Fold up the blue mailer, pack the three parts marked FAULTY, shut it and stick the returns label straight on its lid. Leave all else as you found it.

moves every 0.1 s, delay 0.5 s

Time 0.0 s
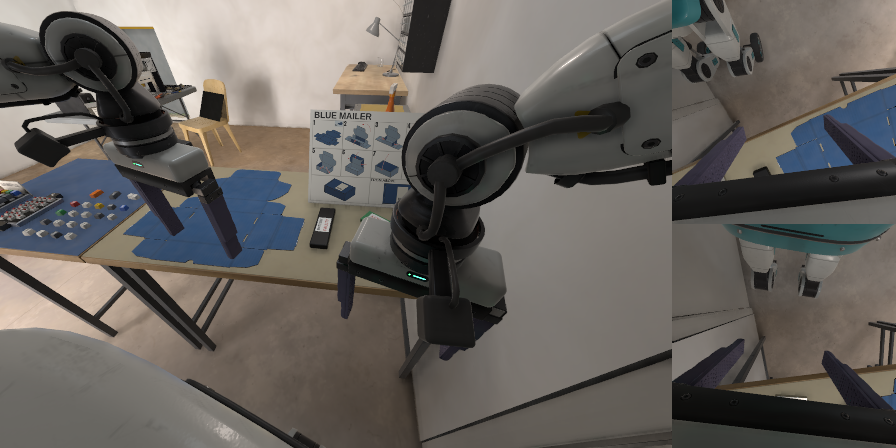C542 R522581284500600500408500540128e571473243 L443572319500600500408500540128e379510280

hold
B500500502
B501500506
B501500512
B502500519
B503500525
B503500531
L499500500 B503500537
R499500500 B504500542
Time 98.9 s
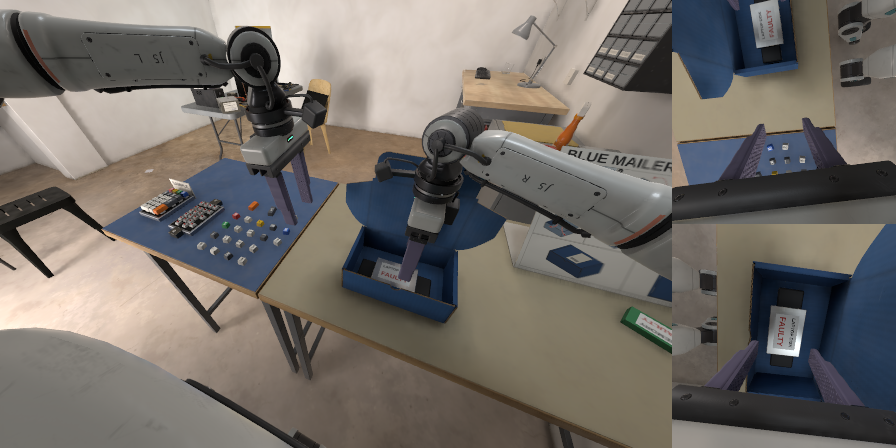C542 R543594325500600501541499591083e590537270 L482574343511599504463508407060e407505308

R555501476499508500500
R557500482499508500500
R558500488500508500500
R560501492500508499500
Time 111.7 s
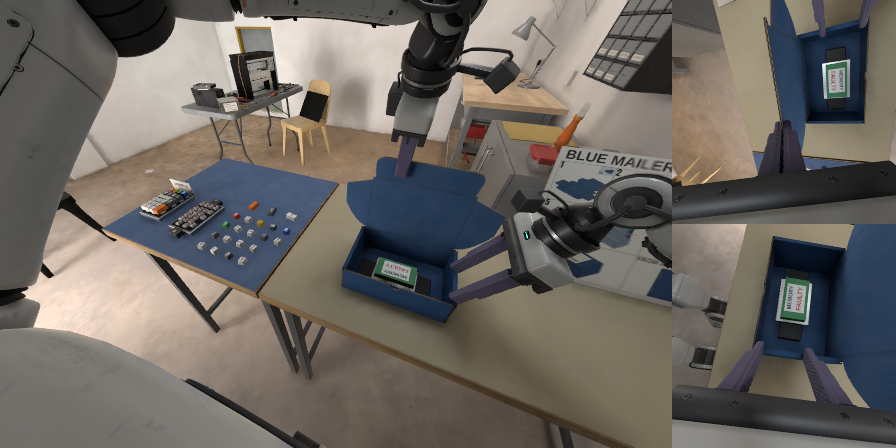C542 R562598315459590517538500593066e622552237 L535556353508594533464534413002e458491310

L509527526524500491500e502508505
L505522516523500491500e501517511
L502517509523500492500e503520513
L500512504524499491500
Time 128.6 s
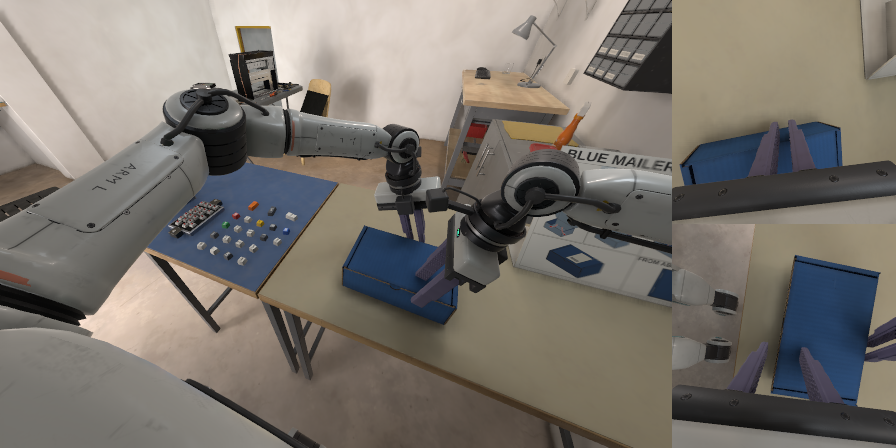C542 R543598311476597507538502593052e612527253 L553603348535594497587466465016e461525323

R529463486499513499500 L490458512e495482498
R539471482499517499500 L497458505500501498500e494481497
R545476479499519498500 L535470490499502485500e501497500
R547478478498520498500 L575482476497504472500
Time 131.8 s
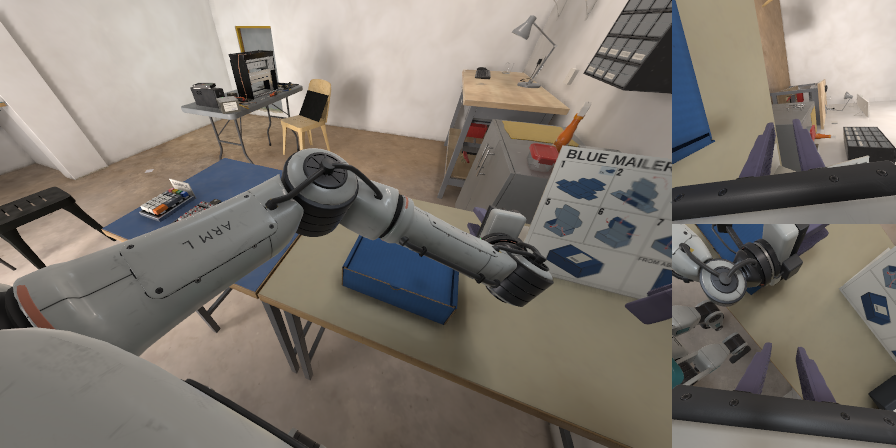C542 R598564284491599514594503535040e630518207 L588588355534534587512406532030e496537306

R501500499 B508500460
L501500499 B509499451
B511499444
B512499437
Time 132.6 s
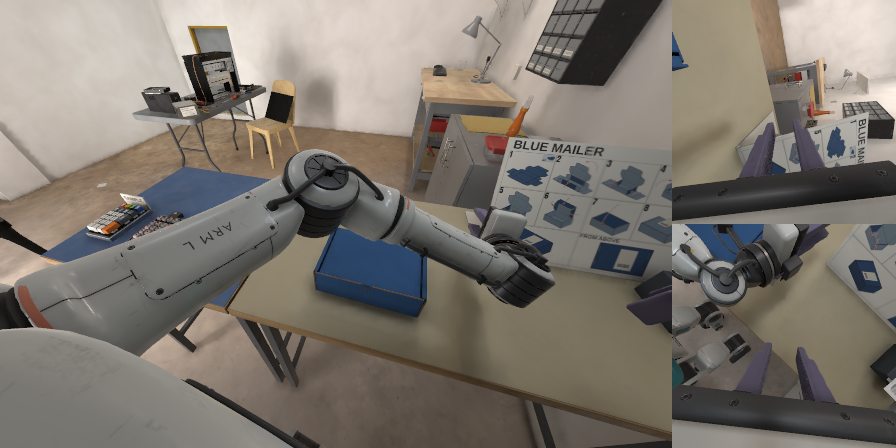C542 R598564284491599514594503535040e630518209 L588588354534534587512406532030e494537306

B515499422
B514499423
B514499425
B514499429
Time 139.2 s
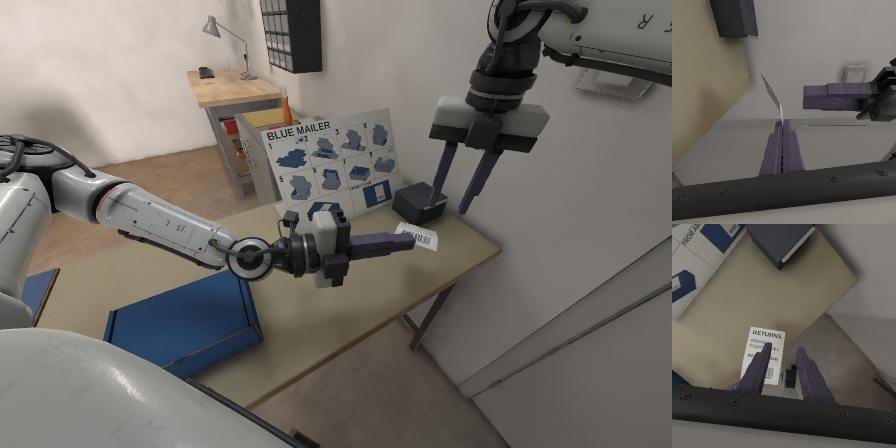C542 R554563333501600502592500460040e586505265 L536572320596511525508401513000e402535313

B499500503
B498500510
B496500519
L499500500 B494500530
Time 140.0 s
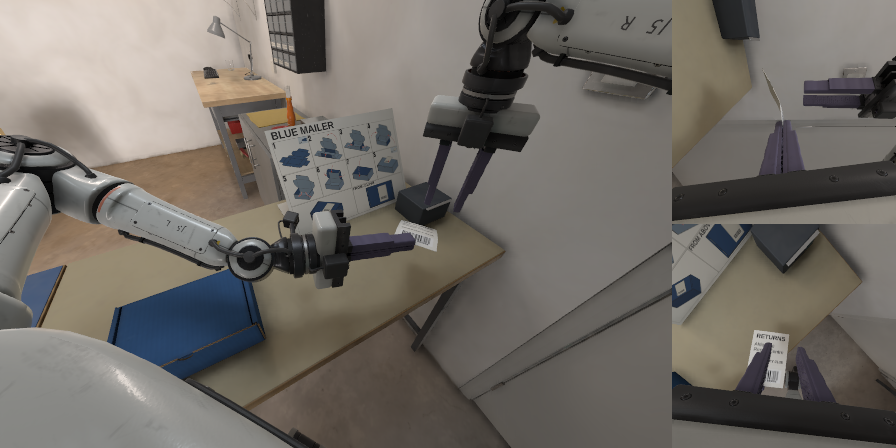C542 R552563335501600504590500457040e584506265 L536572320596511525508401513000e403535314

L499500500 B487499569
R499500500 B486499573
B485499576
B485499578
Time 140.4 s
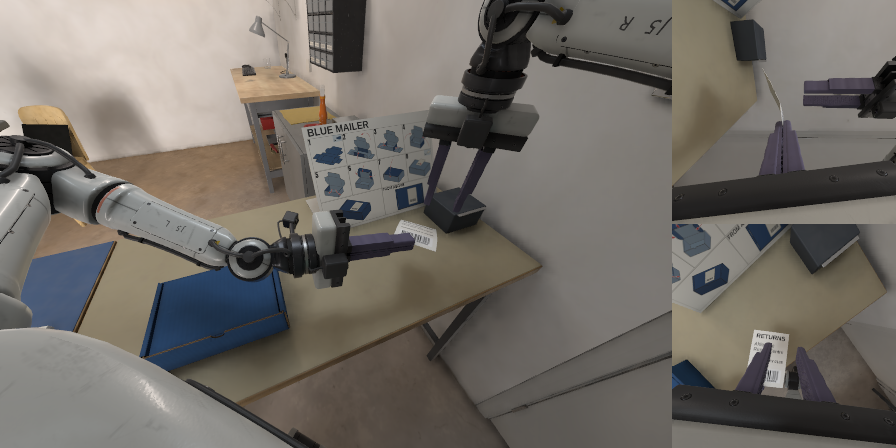C542 R552563335501600503590500457040e585506264 L536572320596511525508401513000e405535316

B485499579
B486499577
B486499575
B486499571
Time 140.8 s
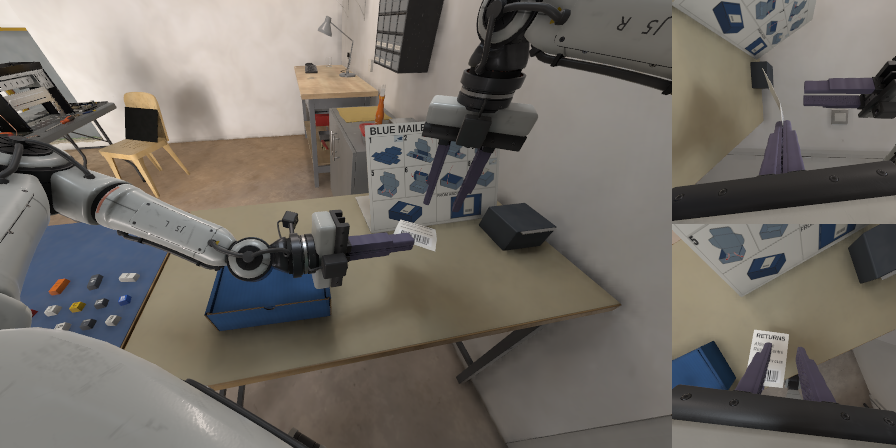C542 R552563335502600503590500457040e585506264 L535572320596511525508401513000e405536316

B487499566
B489500559
B491500552
B492500544
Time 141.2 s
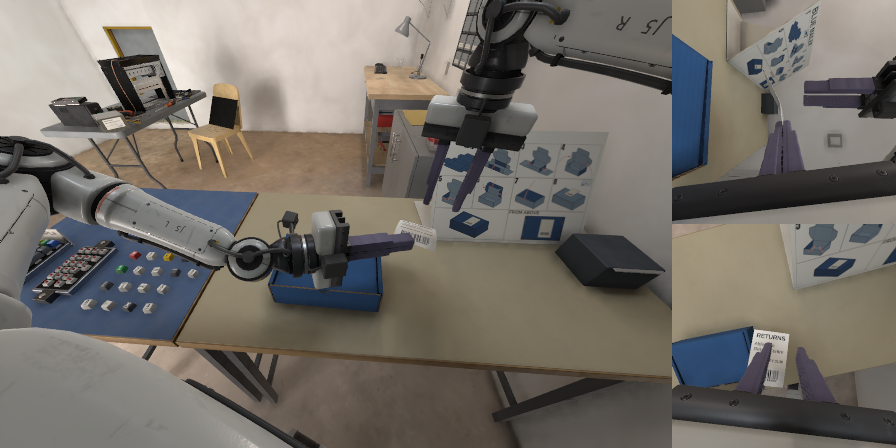C542 R552563335502600503590500457040e585506264 L535572320596511525508401513000e405536316

R501500500 B493499535
L501499499 B495500525
R502500500 B497500514
R502500500 L502501500
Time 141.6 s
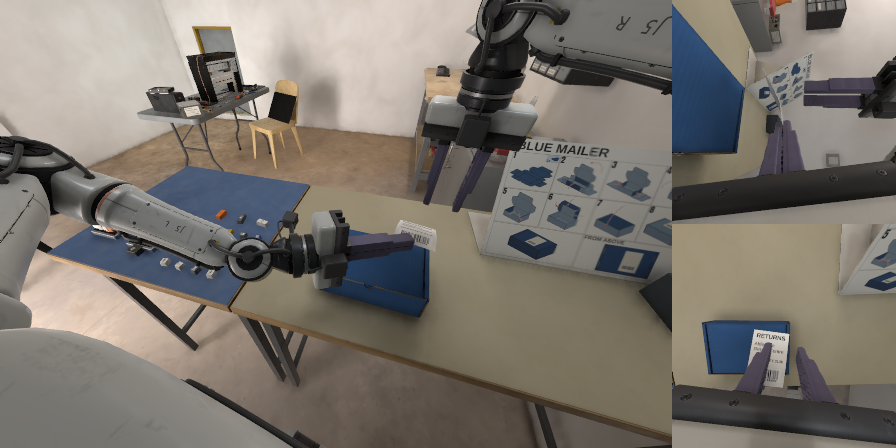C542 R552563335502600503590500457040e585506265 L535572320596511525508401513000e404536315

hold
L501500500
hold
hold
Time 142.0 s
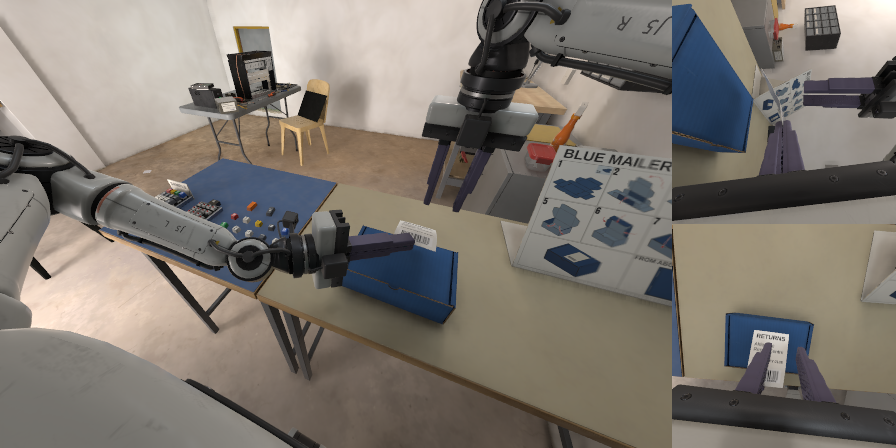C542 R552563335502600503590500457040e584506266 L536572320596511525508401513000e403536314

hold
R495514502 L498513500499500501500
R491528504 L496526500497500501500
R489534505500499500500 L496531500497500501500
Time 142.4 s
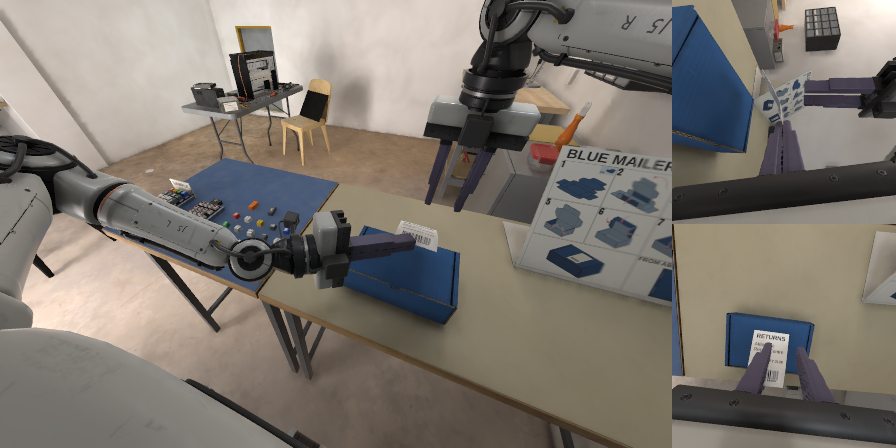C542 R552563335502600504590500457040e584506266 L536572319596511525508401513000e402536313

R489532505 L496530499497500502500e502514500
R489532505 L496527499497500502500e503509501
R490532505 L497523500497500501500
R491532504500499500500 L498519500497500502500
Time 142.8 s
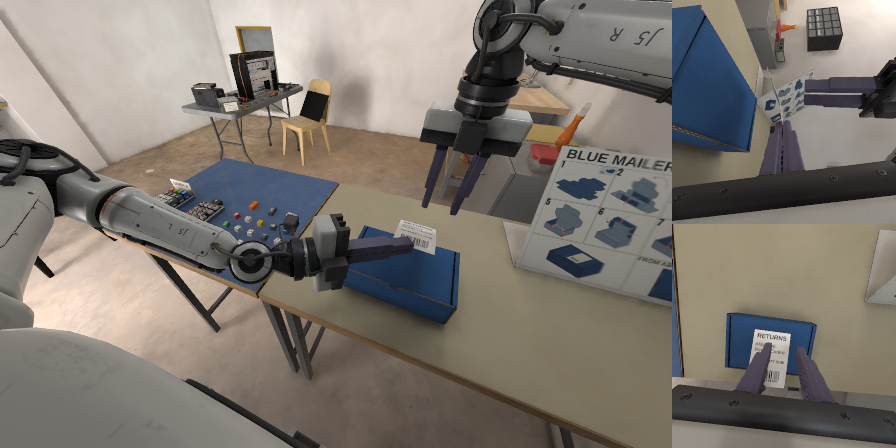C542 R551567336501600503591500457040e584507266 L535576319596512525509401514000e402537314

R494531503 L500514500497500502500
R497527501 L500508500
R498523500
R500517500
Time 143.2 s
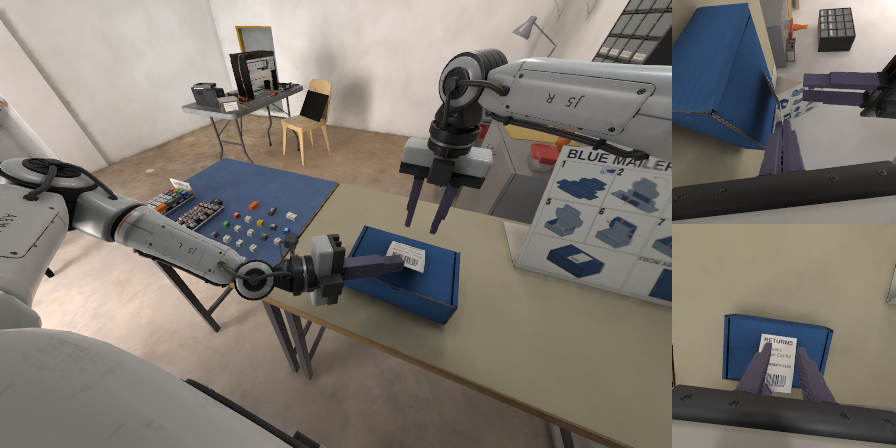C542 R546582338502600503591500458040e582513270 L534588319596515524510402519000e403543313

R500513500
R500507500
hold
hold
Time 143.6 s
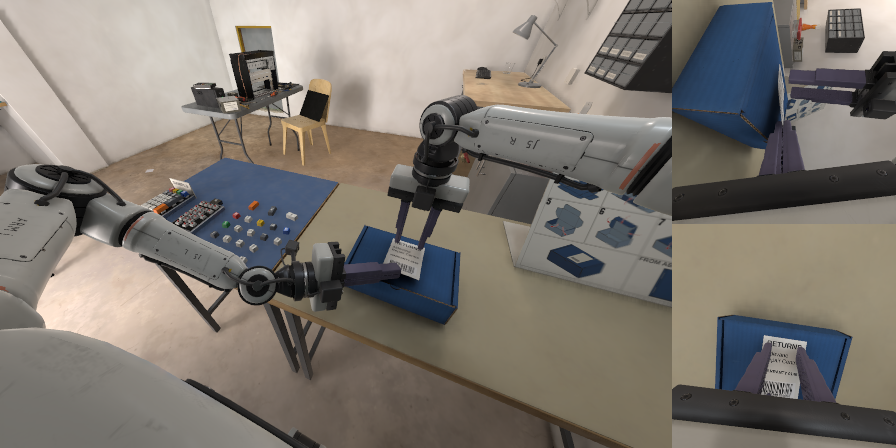C542 R544594339502600503591500459040e581520272 L533593319596517524512403522000e404545314

hold
L500500499500500500514
hold
hold
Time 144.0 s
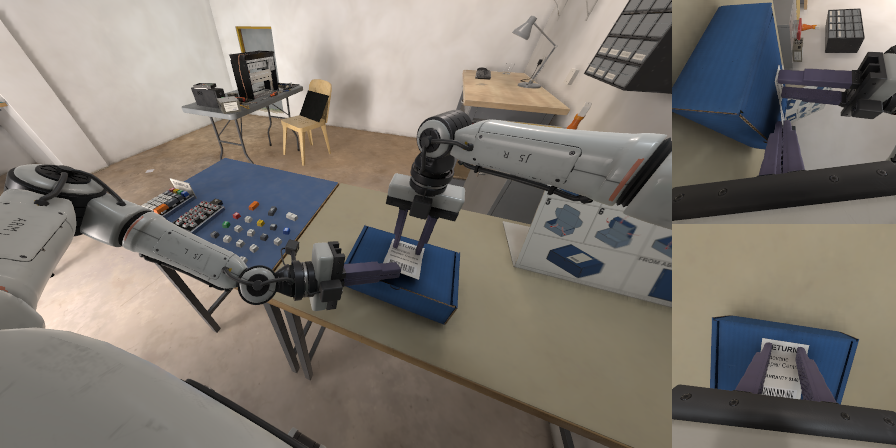C542 R544598339501600504591500459040e581522273 L533593320596517524512403522000e404545314

hold
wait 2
L495501500499500502500
L485501498498501506500
L479499496498501508500
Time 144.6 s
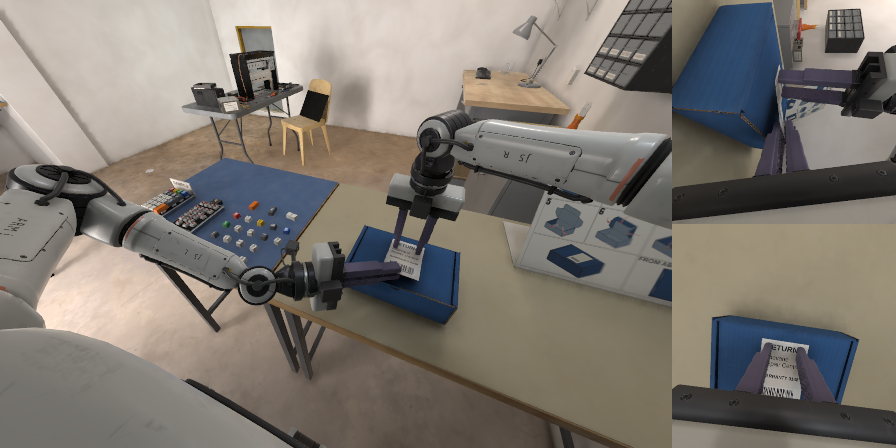C542 R544598339501600504591500459040e581522272 L533593319596517524512403522014e404545314

L477499494498501508500e474488482
L478496496501502507500e476491480
L480490500506502505500
R500500500 L483486508508501503500
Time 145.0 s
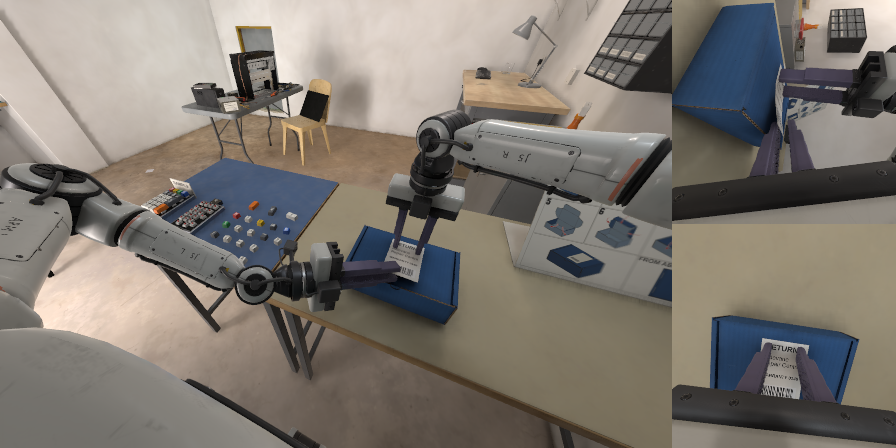C542 R544598339502600504591500459040e581522273 L532593319595520523515404523014e403545313

R500493499 L486486518506501502500
R496490490 L487487525504500502500
R489493476 L488488529503500502500
R488502474 L488488531502500502500
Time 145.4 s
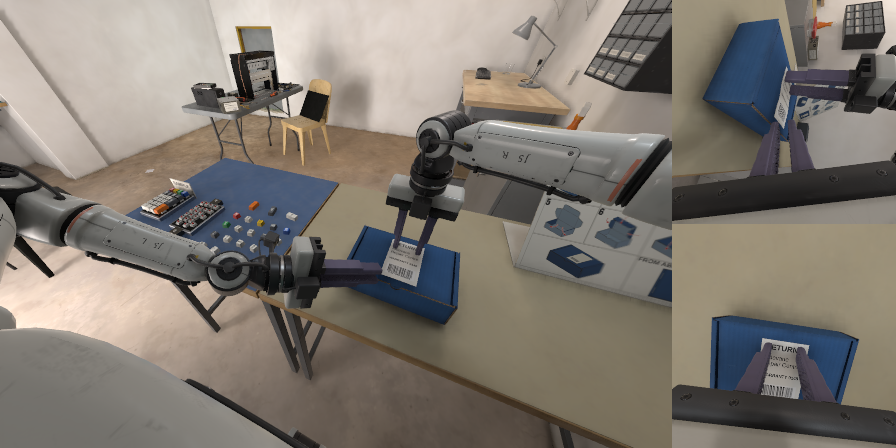C542 R544598339502600504591500459040e581522273 L523593317593530521525406524014e393539306

R493512485 L488489533
R498513495 L488489533502500501500
R500507499 L488489532502499502500
R500500499 L488489532502499502500
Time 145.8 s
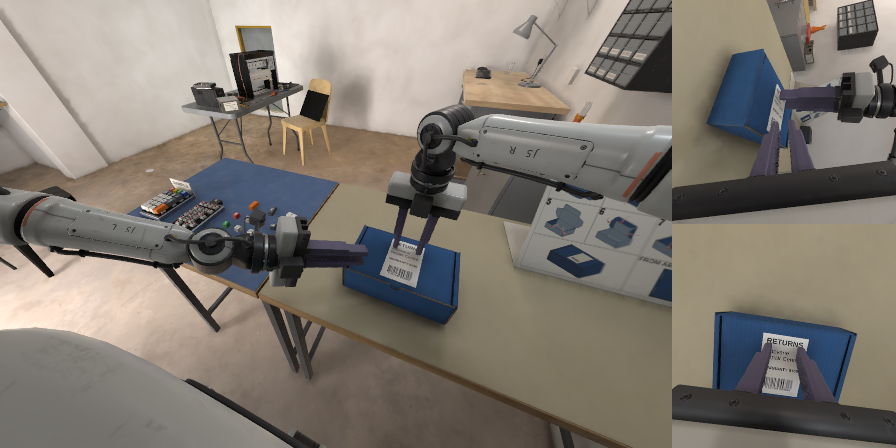C542 R543596335502600504591500459040e582521272 L515586325592532523529405514014e385535298

R500493499 L489489532502500501500
R495490491 L491492525
R489493476 L496495511
R489503473
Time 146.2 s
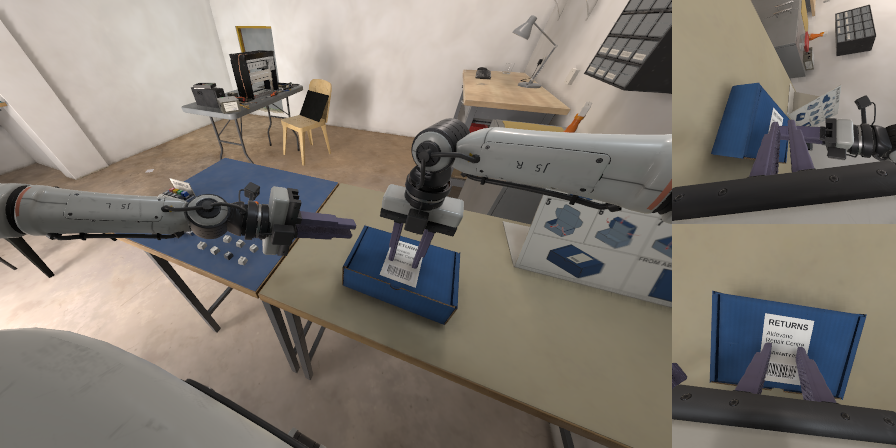C542 R540599330502600504591500459040e586520270 L510581339591533524531406511014e383535295

R494512485
R498513496
hold
R499504500
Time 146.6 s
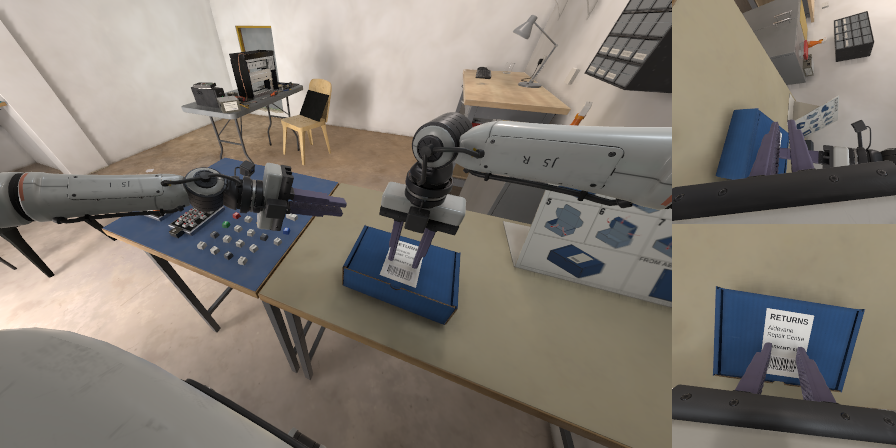C542 R538596326502600504591500459040e587518269 L506577351591534525533406510014e383535295

hold
hold
R506484497500500501540 L499500501500500501531
R515465494501500502500e517480484
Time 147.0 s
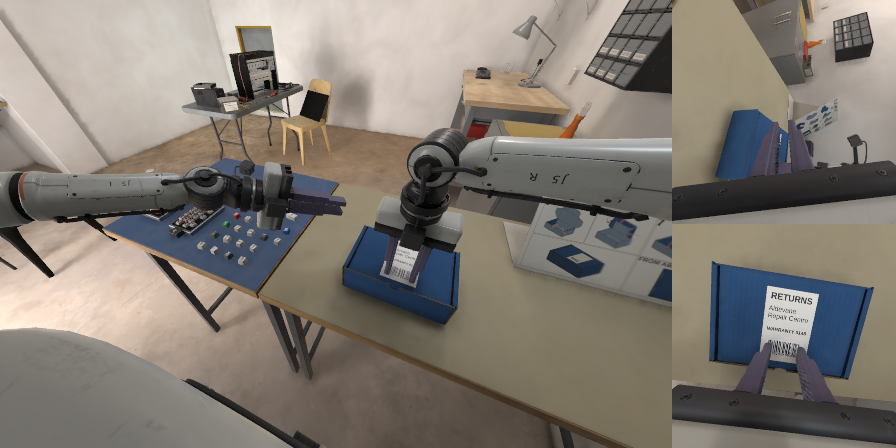C542 R536599321502600504591500459040e589517268 L506576351591534525533406509014e383535295

R530462489503500504500
R542472484504500505500
R550479482504500505500 L501501500
R553482480504500505500
R553483480504500505500
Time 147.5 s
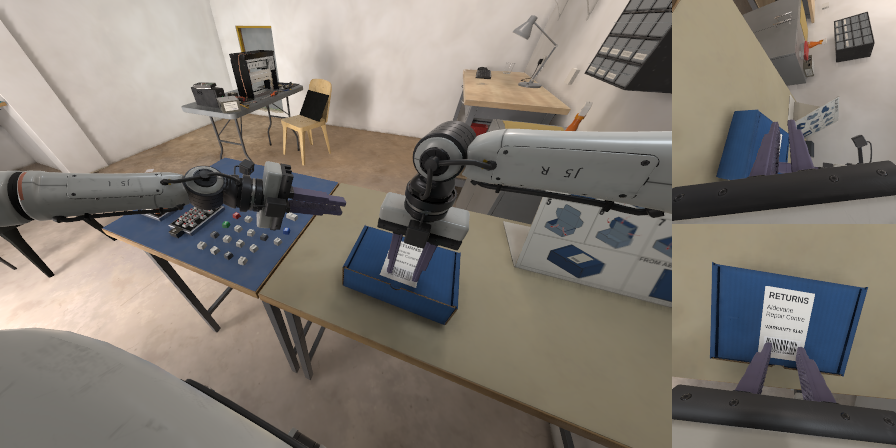C542 R538594320501600504591501459040e590516267 L505576351590534525533406509014e383535295

R550484481504500505500
R531491488502500503500
R510497496
hold
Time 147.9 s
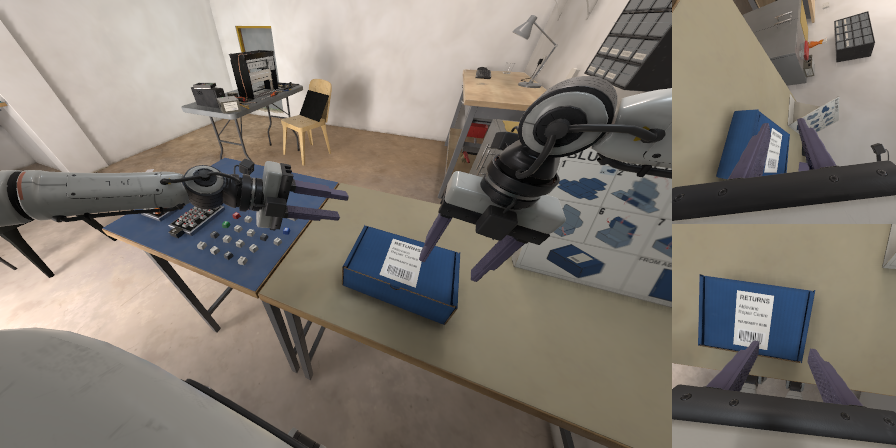C542 R557582313494599510591510459080e608511252 L505576351590535525533406509045e383535295

hold
hold
hold
hold
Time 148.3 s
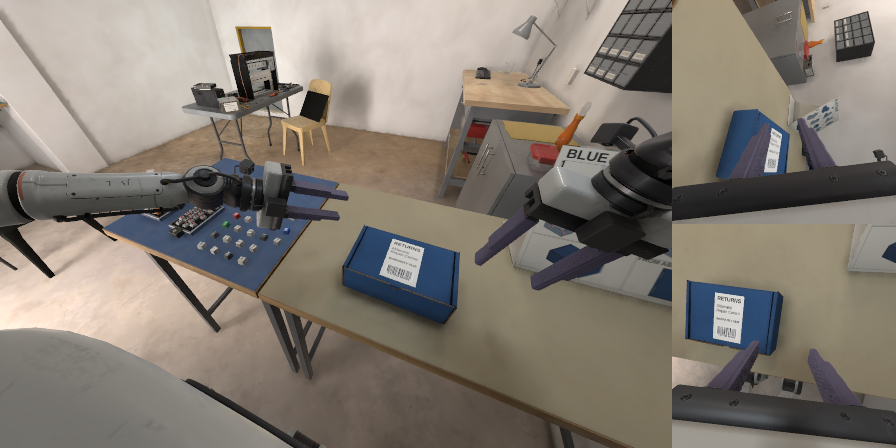C542 R573577306487598516590518460080e622514233 L505576351590535525533406509045e382535295

hold
hold
hold
hold
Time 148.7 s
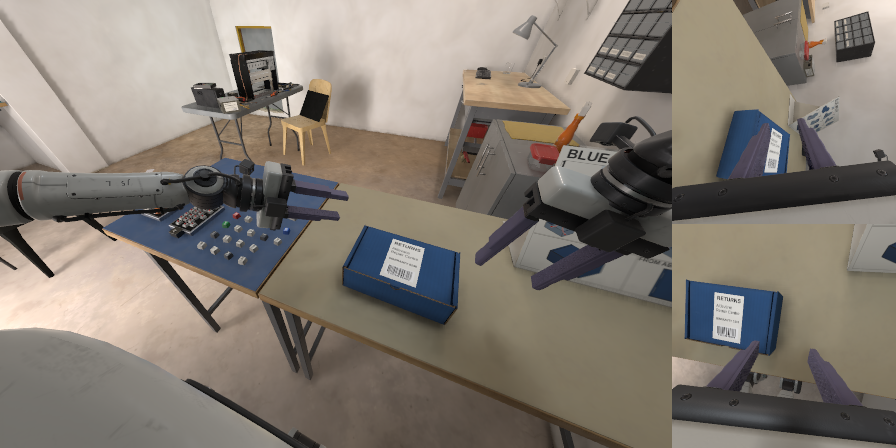C542 R573576306488598515590517460080e622514233 L505576351590535525533406509045e383535295

hold
hold
hold
hold
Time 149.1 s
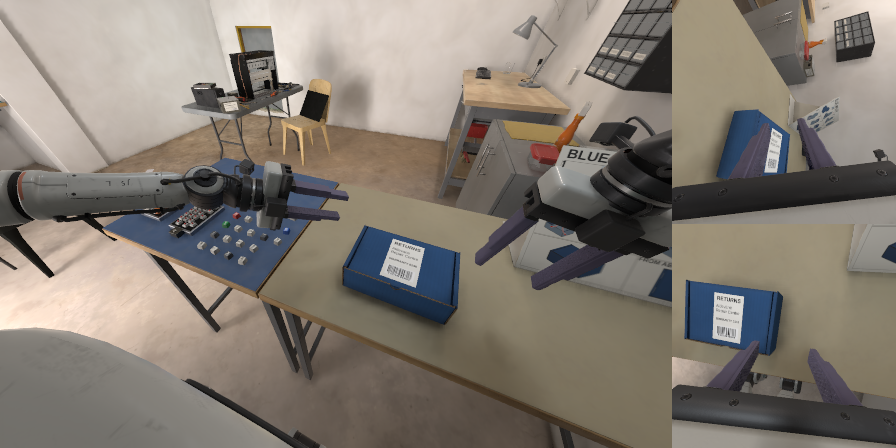C542 R573576306488598515590517460080e622513233 L505576351590535525533406509045e383535295

hold
hold
hold
hold
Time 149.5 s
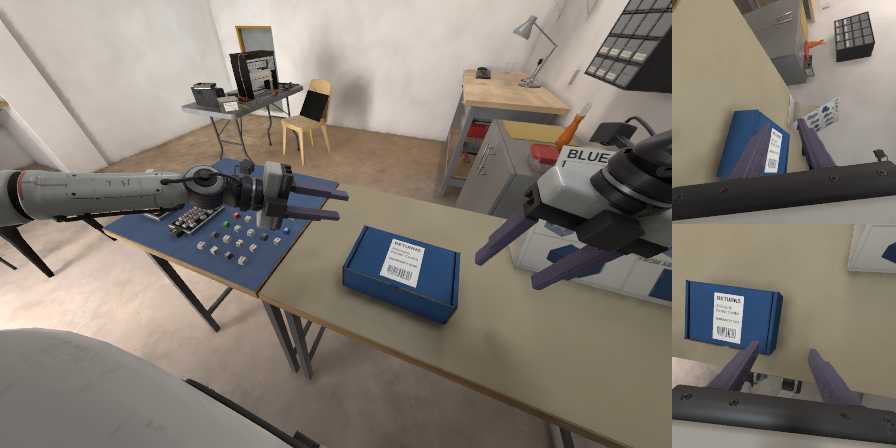C542 R573576306488598515590517460080e622513233 L505576351590535525533406509045e383535295

done
